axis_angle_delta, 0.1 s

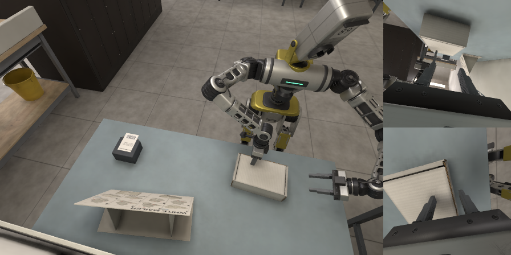R 388 -102 88, 7 0 -100, -100 7 -7, 55. L 495 135 165, -6 -90 -43, 100 -6 -1, 55. Base. Camera 956 -266 1008, -59 -17 -79, -26 97 -1

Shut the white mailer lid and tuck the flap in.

right position: 0.1 0.0 -0.5; rotation: 0.05 1.00 0.00 3.0
left position: 0.0 0.0 0.0
base: 0.0 0.0 0.0
